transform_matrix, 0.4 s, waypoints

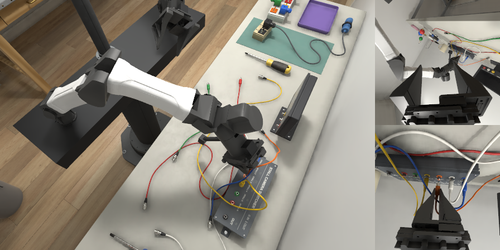R 663 -118 880, 75 -9 -65, 7 100 -5, 10. L 251 65 982, 53 -79 -31, 53 60 -60, 75. Camera 653 -348 1511, -30 36 -88, 81 58 -4
right matrix: -0.653 0.074 0.754 0.663 0.011 0.996 -0.088 -0.118 -0.757 -0.049 -0.651 0.880; gripper: 0.010
left matrix: -0.660 0.531 0.531 0.251 -0.152 0.598 -0.787 0.065 -0.735 -0.601 -0.314 0.982; gripper: 0.075

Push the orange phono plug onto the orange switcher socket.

right matrix: -0.646 0.066 0.761 0.663 0.002 0.996 -0.085 -0.118 -0.763 -0.053 -0.644 0.872; gripper: 0.001
left matrix: -0.660 0.532 0.531 0.250 -0.152 0.597 -0.788 0.065 -0.736 -0.601 -0.313 0.982
